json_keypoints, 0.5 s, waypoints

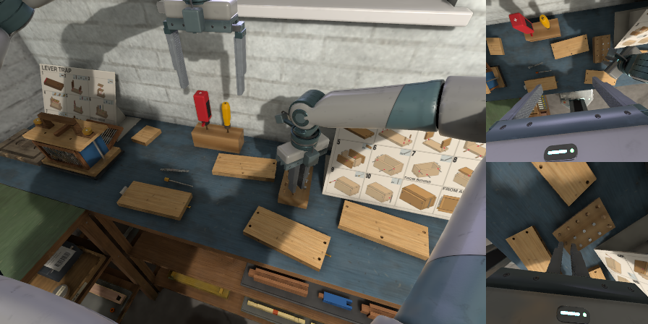R 598 -164 81, 0 -1 -100, 70 -71 0, 18. L 592 61 377, 0 0 -100, 0 -100 0, 128. Base. Camera 123 -168 636, 67 23 -70, 29 -96 -4
{"right": {"points": [597.7, -163.4, 201.3, 584.1, -150.3, 81.2, 611.1, -177.8, 81.4]}, "left": {"points": [591.8, 61.1, 497.2, 591.6, -12.8, 377.1, 591.5, 135.2, 377.3]}, "base": [0.0, 0.0, 0.000]}

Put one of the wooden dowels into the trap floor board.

{"right": {"points": [596.3, -161.9, 176.3, 583.3, -148.1, 56.2, 610.3, -175.5, 56.3]}, "left": {"points": [591.7, 60.8, 497.2, 591.5, -12.9, 377.0, 591.5, 135.1, 377.4]}, "base": [0.0, -0.1, 0.000]}
